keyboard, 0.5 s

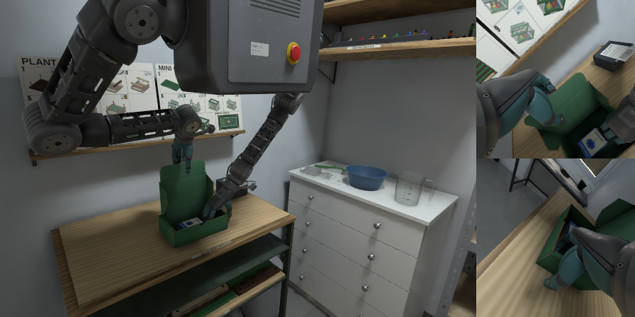R -61 535 921, -3 99 10, -81 4 -58, 63, tips 15 8 124, 21 86 125, 4 86 125, -12 86 122. L -188 318 931, 0 100 0, 44 0 -90, 42, tips 16 -18 125, 21 -76 125, 4 -75 125, -13 -76 122. Base. Camera 1446, 1 29 96, 100 -2 0

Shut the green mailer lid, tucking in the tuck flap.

R> z6 L> d16 f17 s21 i1 j1 x1 thumb -1 0 0
